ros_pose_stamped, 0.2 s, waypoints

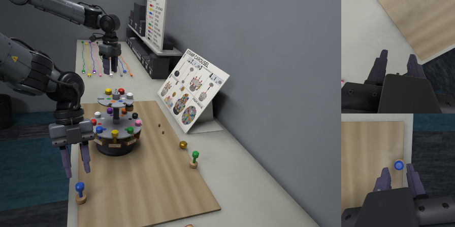R 153 -383 111, 12 -35 -93, -95 -31 0, 33. L 222 213 170, 0 0 -100, -65 -76 0, 40. Base. Camera 246 -852 537, 23 85 -48, 97 -20 11
right_pose: {position: {x: 0.1531, y: -0.3825, z: 0.1111}, orientation: {x: 0.794, y: -0.577, z: 0.155, w: 0.110}}
right_gripper: {position: 0.0326}
left_pose: {position: {x: 0.2223, y: 0.2134, z: 0.1704}, orientation: {x: -0.939, y: 0.345, z: 0.001, w: 0.001}}
left_gripper: {position: 0.0400}
base: {forward: 0.0000, left: 0.0000, turn_left: 0.000}

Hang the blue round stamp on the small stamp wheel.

right_pose: {position: {x: 0.1527, y: -0.3845, z: 0.1051}, orientation: {x: 0.794, y: -0.577, z: 0.155, w: 0.109}}
left_pose: {position: {x: 0.2225, y: 0.2121, z: 0.1702}, orientation: {x: -0.938, y: 0.346, z: 0.000, w: 0.000}}
base: {forward: -0.0005, left: 0.0000, turn_left: 0.000}
